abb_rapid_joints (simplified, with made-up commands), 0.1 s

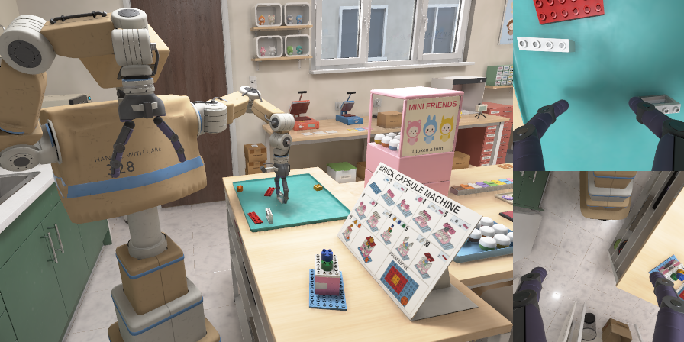R joints 148 -9 -114 71 -85 64 70, 341 -55 418, 0 0 -100, 0 100 0, 126, tips 0 -74 146, 0 74 147. L joints 80 126 -103 125 -69 -7 65, 59 554 73, -1 0 -100, -92 38 1, 76, tips 0 47 146, 0 -46 147. Torso joints 542. Base. Camera 1036 -278 629, -76 56 -33, 60 80 -4
T_ROB_R: MoveAbsJ [148.1,-8.5,-113.5,71.1,-84.7,63.6,69.7], v10, fine, tool0;
T_ROB_R: g_MoveTo 126.1;
T_ROB_R: Set_thumb [0.0,-74.4,146.1];
T_ROB_R: Set_index [0.0,73.6,146.7];
T_ROB_L: MoveAbsJ [80.1,125.6,-103.2,125.0,-68.8,-7.3,65.0], v10, fine, tool0;
T_ROB_L: g_MoveTo 76.2;
T_ROB_L: Set_thumb [0.0,46.7,146.4];
T_ROB_L: Set_index [0.0,-46.1,146.9];
Set_torso [541.9];
Set_base [0.0,0.0,0.0];

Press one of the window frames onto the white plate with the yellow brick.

T_ROB_R: MoveAbsJ [148.1,-8.6,-113.6,71.0,-84.7,63.6,69.7], v10, fine, tool0;
T_ROB_L: MoveAbsJ [78.6,132.4,-104.5,117.0,-65.7,-3.6,52.7], v400, fine, tool0;
T_ROB_L: g_MoveTo 76.5;
T_ROB_L: Set_thumb [0.0,46.5,146.3];
T_ROB_L: Set_index [0.0,-46.4,146.9];
